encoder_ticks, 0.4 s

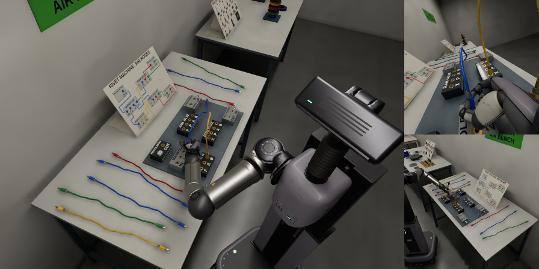R joints 78 -3 -55 116 101 -2 97, 140 -563 67, 11 -88 -47, -99 -6 -13, 3, tips 17 27 90, 16 47 91, 6 38 52, -9 36 47. Torso joints 831. Base. Camera 606 153 1118, -40 -51 -76, -81 58 4
2930,2012,1425,3371,3197,2022,3156,3,17,27,90,16,47,91,6,38,52,-9,36,47,831,0,0,2048

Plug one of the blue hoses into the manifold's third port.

2930,2015,1427,3368,3196,2024,3156,0,18,45,79,19,32,81,6,38,52,-9,36,47,831,0,0,2048
